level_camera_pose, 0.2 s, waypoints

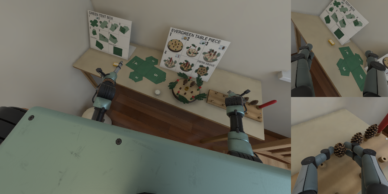R 642 671 351, 67 57 47, 59 -2 -81, 24, tips 0 -21 145, 12 18 147, -12 22 147. L -211 524 463, -12 38 92, 83 -47 30, 126, tips 0 75 145, 12 -74 147, -12 -74 147. Base. Camera 735, 0 89 46, 100 0 0
R660668338567557547559498419024t500500500i500500500m500500500 L447631366488538592583453530126t500500500i500500500m500500500 B500500500

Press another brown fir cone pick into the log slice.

R660667338567557547559498419009t500518493i500487495m500484495
